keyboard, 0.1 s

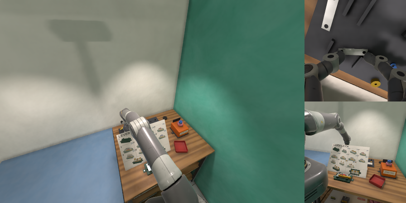R -223 873 678, 6 100 -4, 57 0 82, 37, tips 0 -32 176, 30 117 163, 0 28 177, -30 116 164. Base. Camera 908, 0 56 83, 100 0 0

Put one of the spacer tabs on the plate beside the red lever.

> a1 r11 x15 index 0 -2 2 ring 0 -3 3
